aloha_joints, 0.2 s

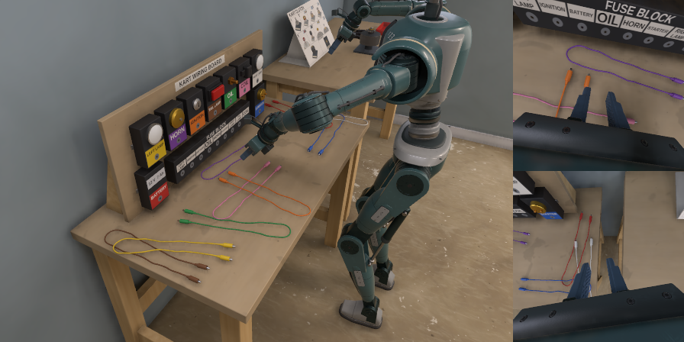R joints 28 89 -28 123 80 -62 21, 436 -366 278, 49 13 -86, 25 -97 0, 28. L joints 82 64 -119 110 26 -40 79, 498 306 97, 62 -4 -78, -8 -100 -1, 28. Torso joints 460. Base. Camera -91 1324 882, 38 -71 -59, -88 -47 -1
[1.429, 1.119, -2.070, 1.920, 0.455, -0.701, 1.375, 0.25, 0.497, 1.558, -0.481, 2.141, 1.389, -1.090, 0.372, 0.26, 0.460, 0.000, 0.000, 0.000]

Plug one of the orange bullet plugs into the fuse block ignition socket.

[1.307, 1.116, -2.033, 1.797, 0.294, -0.578, 1.457, 0.25, 0.497, 1.558, -0.481, 2.140, 1.389, -1.090, 0.371, 0.26, 0.460, 0.000, 0.000, 0.000]
